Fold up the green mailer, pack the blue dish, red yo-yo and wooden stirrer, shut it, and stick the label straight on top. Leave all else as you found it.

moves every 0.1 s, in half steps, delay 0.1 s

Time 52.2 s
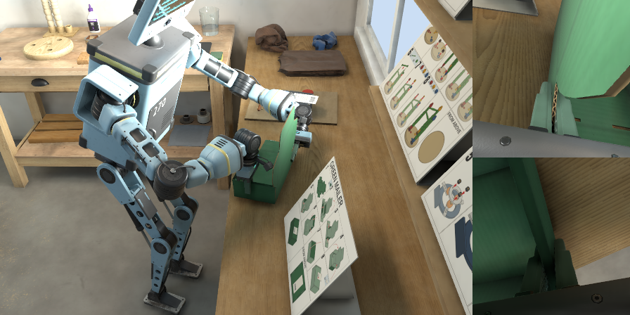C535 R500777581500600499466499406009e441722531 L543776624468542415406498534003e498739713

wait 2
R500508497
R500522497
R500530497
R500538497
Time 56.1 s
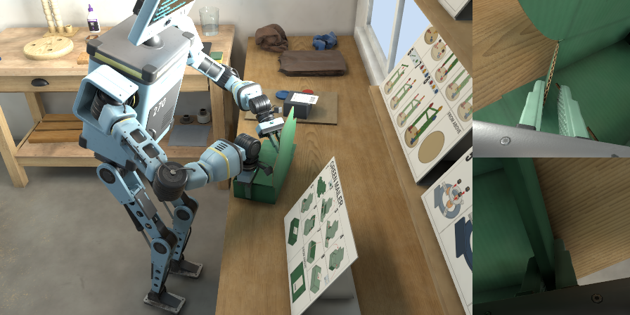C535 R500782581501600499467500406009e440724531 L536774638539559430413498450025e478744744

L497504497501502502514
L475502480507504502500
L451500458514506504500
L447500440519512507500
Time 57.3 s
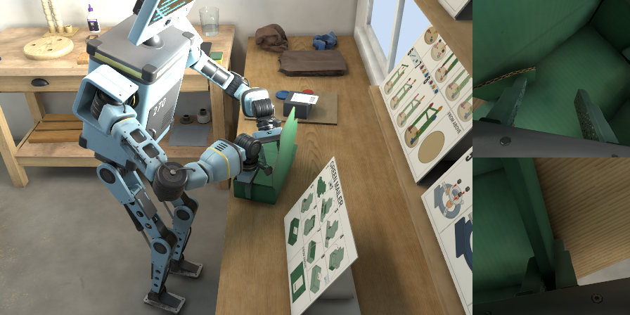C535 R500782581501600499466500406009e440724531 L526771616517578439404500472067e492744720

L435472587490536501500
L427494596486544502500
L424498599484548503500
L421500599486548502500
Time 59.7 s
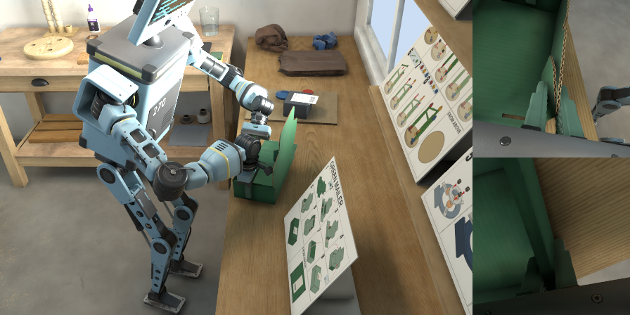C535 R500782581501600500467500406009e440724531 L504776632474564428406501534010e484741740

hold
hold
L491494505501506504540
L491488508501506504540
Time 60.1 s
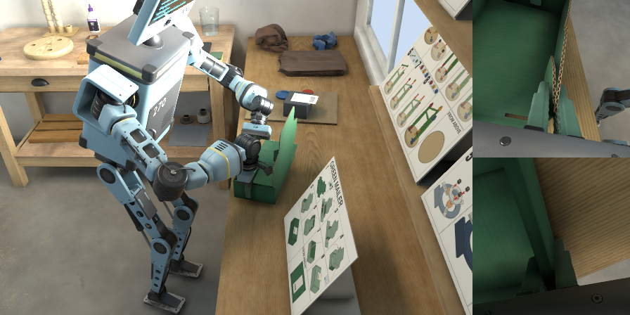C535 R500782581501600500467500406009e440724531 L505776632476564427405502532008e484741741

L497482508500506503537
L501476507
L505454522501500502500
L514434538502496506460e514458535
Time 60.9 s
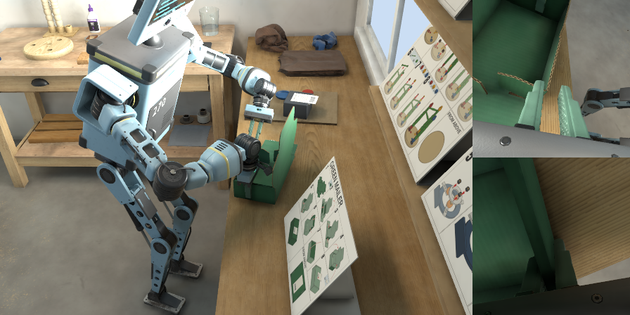C535 R500782581501600500466500406009e440724531 L508761643475565428403486521012e486732750

L537506537518462540500
L537508537518462540500
L538508539517462538500
L537506537518464537500
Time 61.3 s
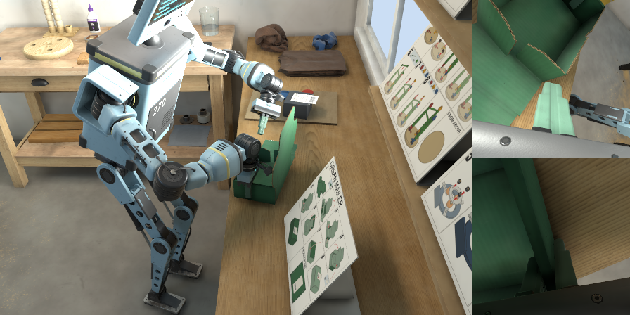C535 R500782581501600500466500406009e440724531 L516762652476567430411456489000e486728754

L537508537520464538500
R497514497501502502500 L537508537518462540500
R497510497507502499500 L538510539517462538500
R498506494515502495500 L541514542517462538500
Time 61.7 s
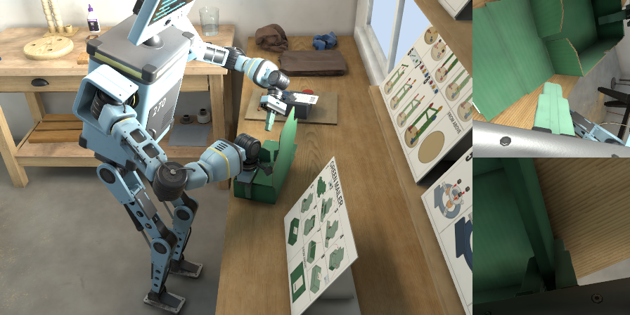C535 R500782581501600500466500406009e440724531 L523763660476569431431438463000e486725756

R498502494519502494500 L540524547517462538500
R499500496516502494500 L540540553514466535500
R499498498510502497500 L534564555505478525500
L526580552498490513500
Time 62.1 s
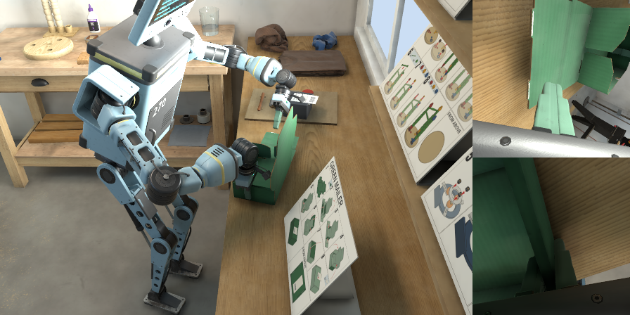C535 R500782580505599511466512407009e435725527 L533768672476569432469428437000e487724756

L513556531497498505500
L503520510498500501500
R500500500
hold
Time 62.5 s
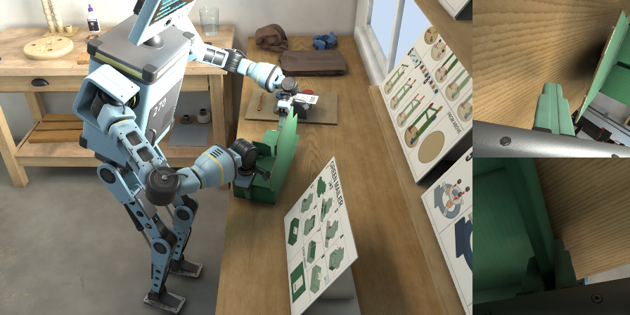C535 R500782580505599513465514407009e434725527 L536780679474566430477425438000e485728755

hold
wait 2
L502500499
hold
hold
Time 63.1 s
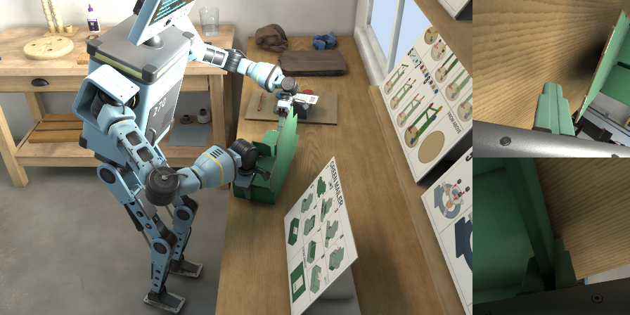C535 R500782580505599513465514407009e434725527 L536780679474567430477426437000e485727755

hold
L487500466e506500495
L474494433500500500540
L470462425500500500540
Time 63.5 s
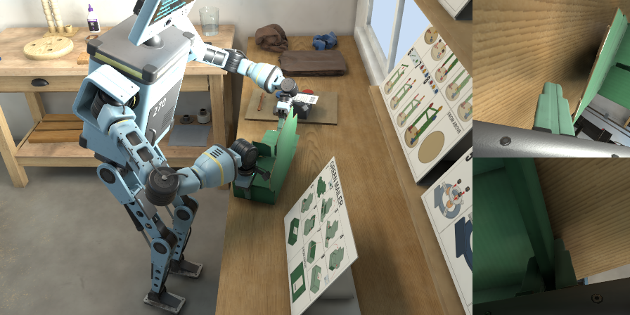C535 R500782580505599513465514407009e434725527 L535780674474567430477426437000e486727754

R500500500500500500500 L473432434500500500540
R501502507494500502500 L470430431503500500540
R502506512487500506500 L469444427507500499528
R502510506481500508500 L469458421506500498500
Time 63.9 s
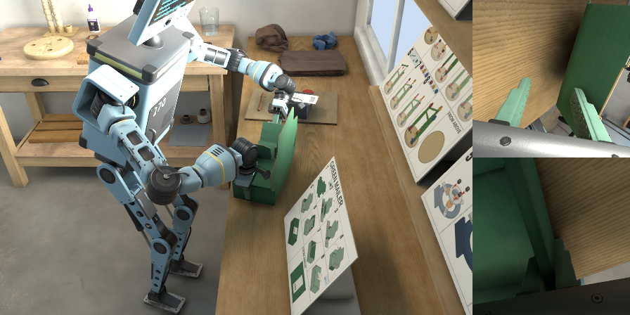C535 R500782580503600507465508407009e436725528 L529767659475568431477427436056e489726752

R501514504481500508500 L468472419506500498500
L468490419506502498500
R499514498495500504500 L471508422512502495500
L474526435531500490500
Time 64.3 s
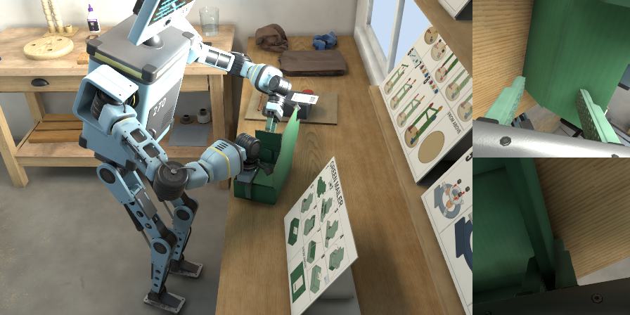C535 R500782581500600498465498406009e441724531 L522762641476572435475431432062e495728743

L482534455547500481495
L491532471554502477500
L495532485557500478495
L502538499557500478500
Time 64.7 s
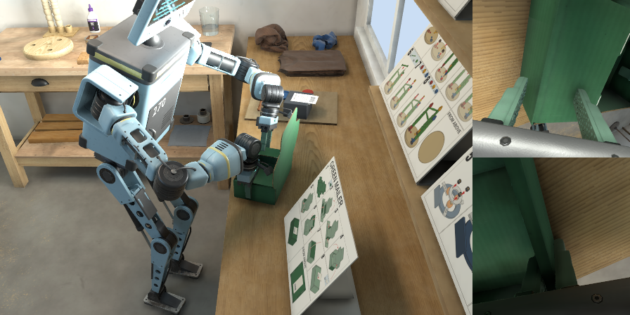C535 R500782581500600498465498406009e441724532 L519768632487593464467462413052e503727726

L506548508556500479497e522484418
L506562510540500485500e509496443
L506566510522500492487
L504546507
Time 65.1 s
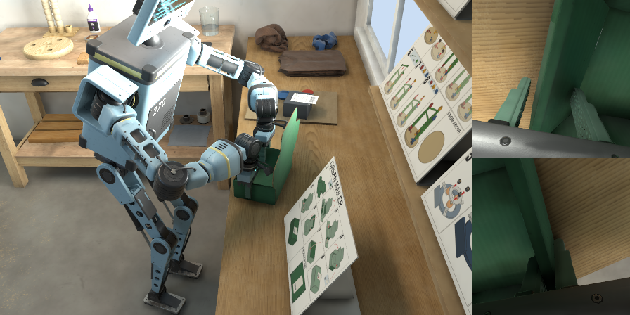C535 R500782581500600498465498406009e441724532 L519779633500600497465497406043e508724710

L503518503503500500464
L505502506
L506500510
L505498509
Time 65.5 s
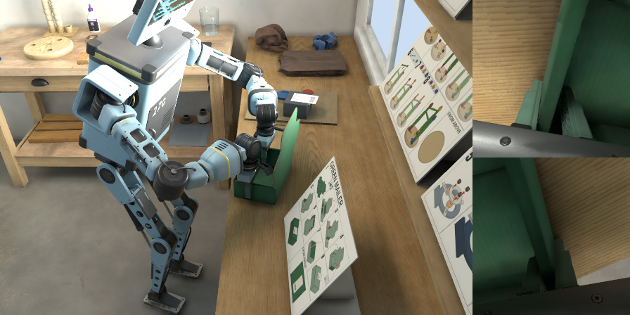C535 R500782581500600498466498406009e441724532 L520782634500600499465499406019e507726710

R497514500 L502496506
L503492503
L503488503
L503486503
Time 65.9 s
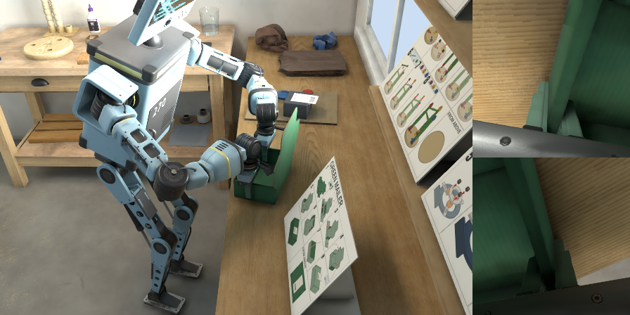C535 R501782581500600499466499406009e441724532 L520782635501600501465501406009e507726710

L503486500
L502486499
L502486499
hold
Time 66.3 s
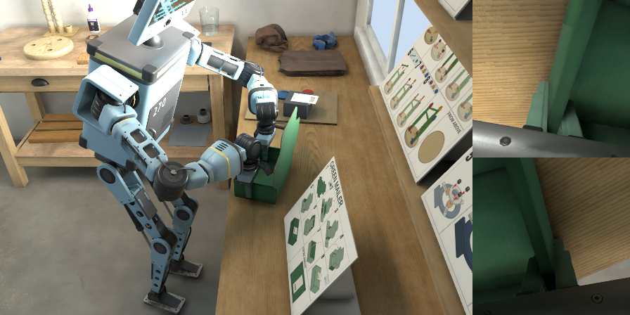C535 R501782581501600500466501406009e441724531 L520781636501600503465503406009e507725710

hold
hold
L500504497493500504505
L500518497
L500522500
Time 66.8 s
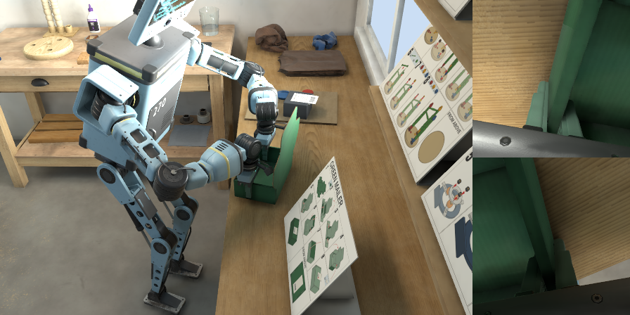C535 R501782581501600500466500406009e441724532 L520781636501600502465502406009e507725710

L500520500
L501522502
hold
L500522500498500501505
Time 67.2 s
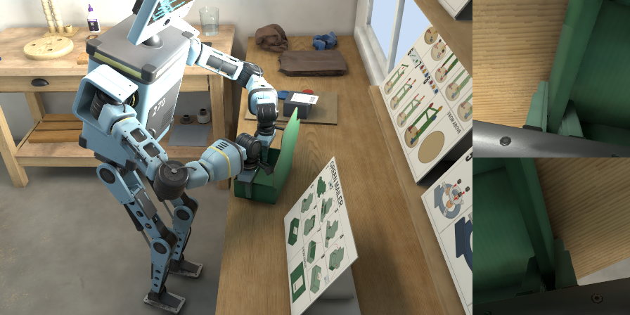C535 R501782581500600498466498406009e441724532 L520782636501600500465500406009e507726711

hold
hold
hold
hold
R502502499500500500500 L502502499500500500500
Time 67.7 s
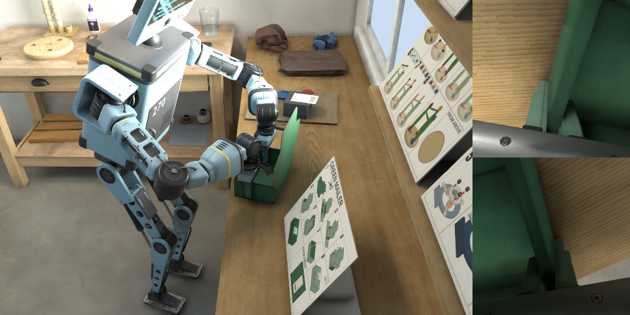C535 R501782581500600498466498406009e441724532 L521783636501600500465500406009e507726711

hold
hold
hold
R500502500
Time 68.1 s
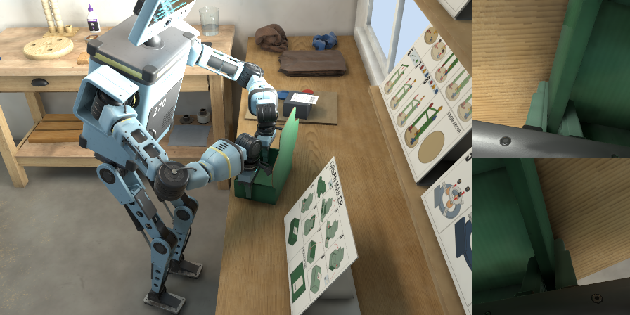C535 R501782581500600499466499406009e441724532 L521783635501600500465501406009e507726711

R500502500498500501519 L500502500500500500519
hold
R500500500500500500500
R500500500
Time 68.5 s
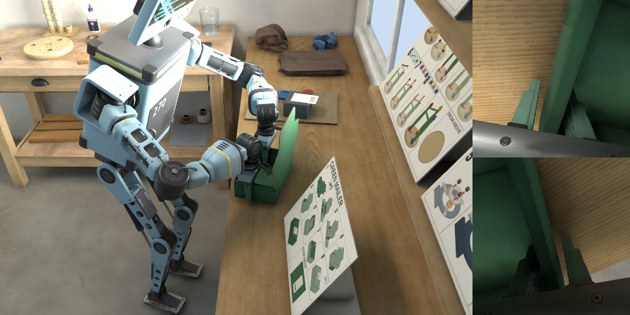C535 R501782581500600498466498406028e441724532 L521783636501600500465501406028e507726711

R499490498498500501500 L500490500498500501500
R496450498495502504500 L498450501
R496410495497504503516 L501408507500500500540
R501400483500518500500 L505394525501500502540
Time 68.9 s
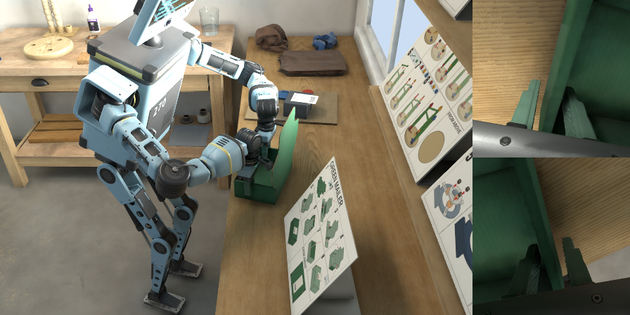C535 R501774581499600496465496406028e442722531 L521775636501600499465500406030e507725711

R505412472501534502500 L510408549501500502540
R510434463501546502500 L519450584500500500540e501466578
R513454460501550502500e496464480 L526488614501500502537
R515462459501552502500e494464481 L530504627
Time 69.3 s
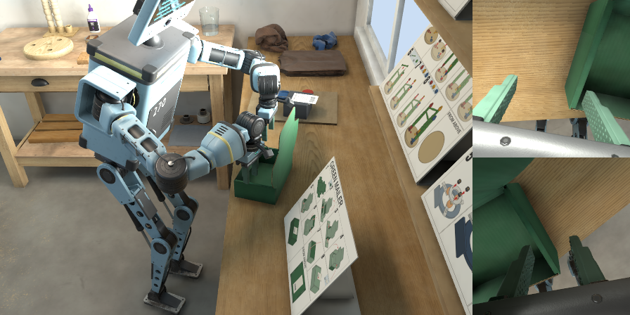C535 R502757574498600498440497420044e443713528 L524759650501600499465500406087e510716721

R513462457502552499500e494472484 L531504629
R512464456502552499500e493466482 L530506627
R513464457501552502500e495464485 L528506626500500500500
R515462456501554502500 L528504626
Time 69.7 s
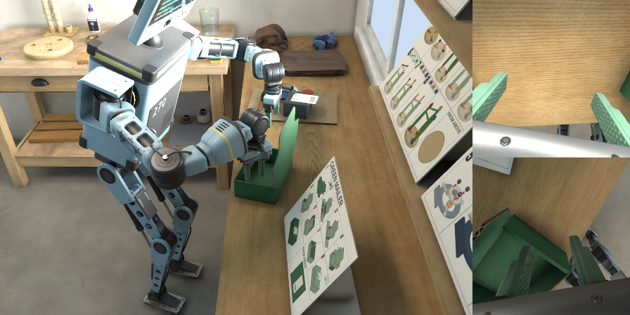C535 R505750566497600499416498445044e442706523 L529760675500600500465500406102e501711746

R513464457503552500500 L530506627
R513464457502552499500e494476490 L531504626
R515462456500552500500e495464488 L531504626
R513462457501552502500e498466491 L531504626
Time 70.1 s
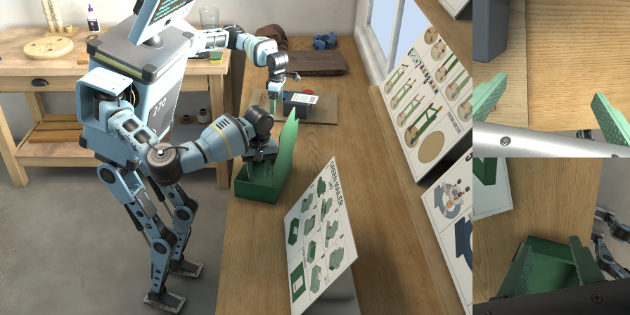C535 R509740555498600502401498488044e441700521 L536760707500600500465500406102e489703764

R513464457503552500500 L528504626500498500500
R515462456502552499500 L531504626
R513466460500546500500 L531506626
R507480478500526500500 L531504626
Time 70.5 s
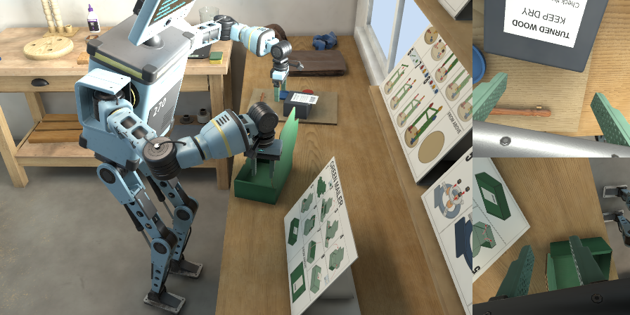C535 R512731545499600504404498528044e440694520 L542761735500600499465499406102e478695774

R502496493500508500500 L531504626
L531504626
L526504614
L515502566
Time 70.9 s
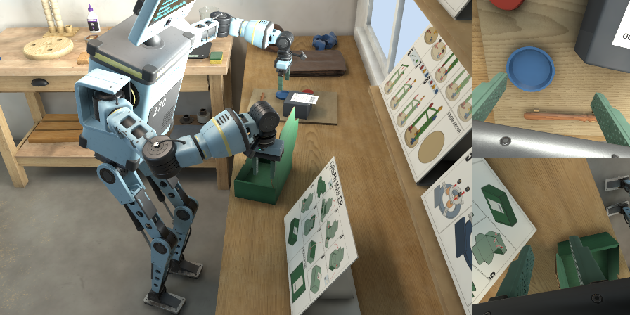C535 R512730543499600504406498535044e440693520 L548762760500600499465499406102e474692777

L506500519
L502500499
hold
hold
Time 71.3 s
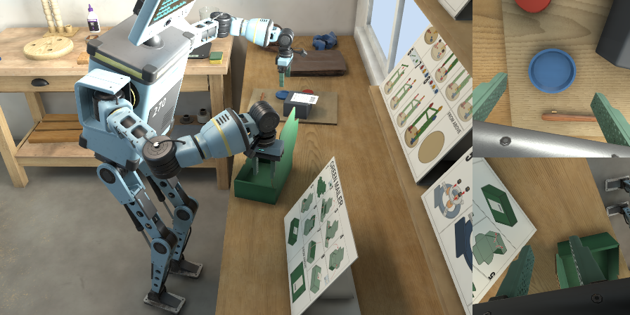C535 R512730543499600504406498535044e440693520 L549762769500600500465500406102e475692776

L500510500
L499550498
L496592498
L496598501
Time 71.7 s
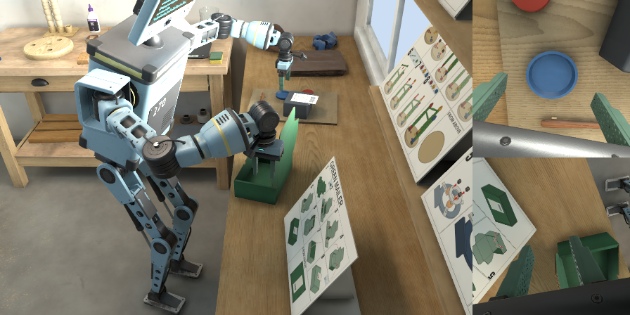C535 R512730543499600504406498535044e440693520 L549769768500600500465500406102e475694776

L497576500499500498470
L499542498e509510492
hold
hold
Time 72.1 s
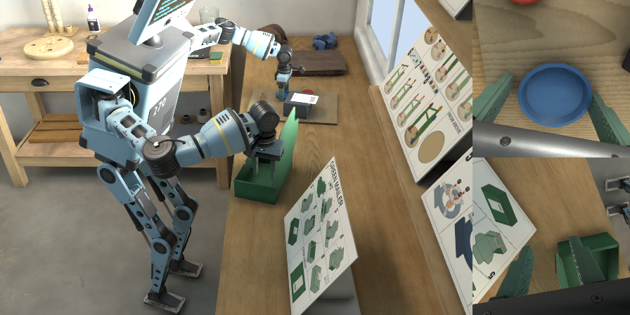C535 R512730543499600504406498535044e440693520 L549782769500600500465500406082e478699774

hold
hold
L497504497498500501493
L497504497498500501504
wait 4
L500446497
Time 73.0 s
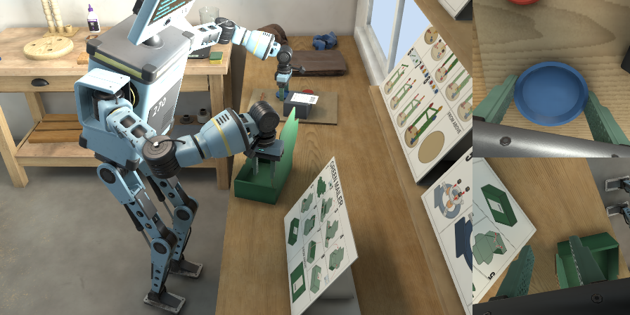C535 R512730543499600504406498535044e440693520 L549782769501600500465500406078e478699774

L498392491
L494376468500500500500
L485400434
L479442402501500502500
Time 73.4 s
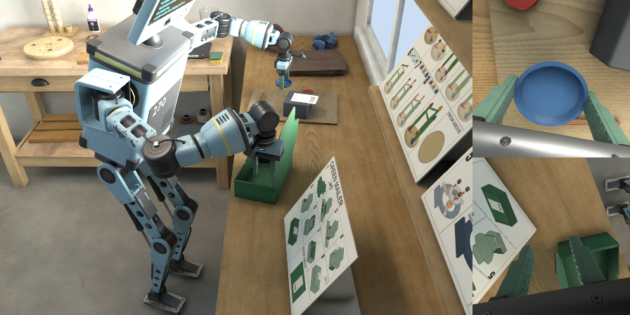C535 R512730543499600504406498535044e440692520 L548765765500600499465500406078e474692777

L474480380
L472496369
L472498366
L472498366
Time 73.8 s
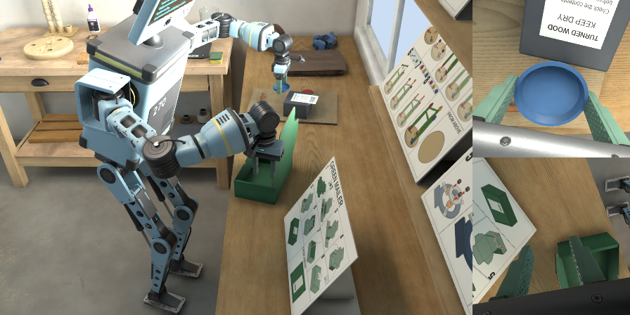C535 R512730543499600504406498535044e440693520 L543757737500600500466500406078e476693775

L472500369e547530463
L472500369e554532452
L472498369e555536445
L472498369
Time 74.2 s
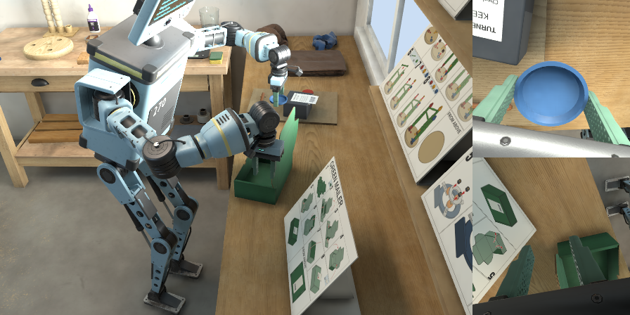C535 R512730543499600504406498535044e440693520 L538757711500600500466500406078e486700767

L472500369
L475500369
L472500369500502500500
L472500369
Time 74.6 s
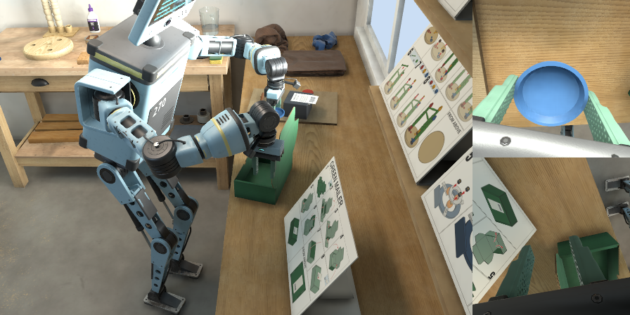C535 R512730543499600504406498535044e440693520 L533757681500600500466500406078e499709750

R500500500 L472500369e544520389
L474500367e535514384
L475498369e525512379
L472500369e517508378
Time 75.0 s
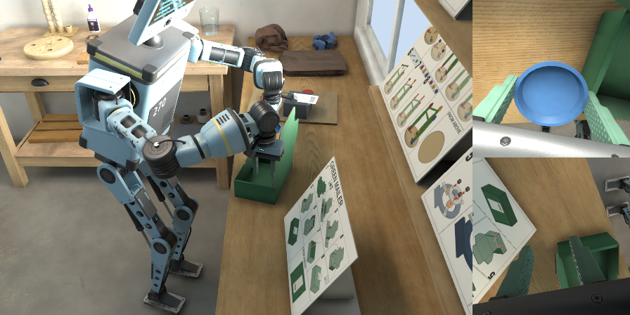C535 R513730543499600504406498535044e440693520 L526757648500600500465500406078e509714725

L472506371
L478526385
L486554404
L497594444
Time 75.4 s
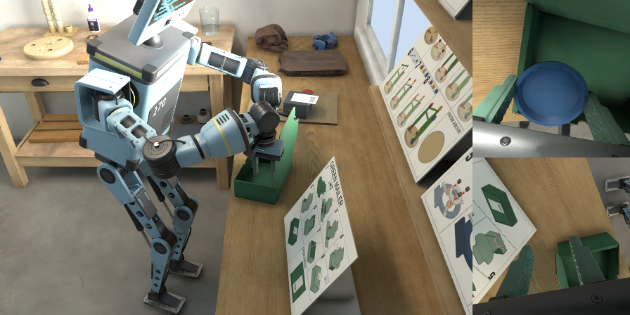C535 R512730543499600504406498535044e440693520 L521762621500600500465500406078e511716698

L507616481
L507600499
L504566502499500498510
L503532503e497508503
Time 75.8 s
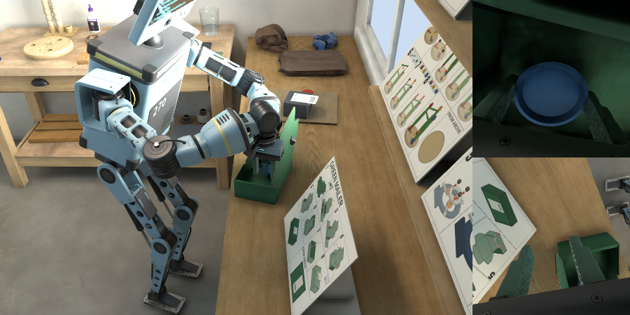C535 R513730543499600504406498535044e440693520 L522782616500600500465500406078e506725691

Le503498503
hold
hold
L500502500
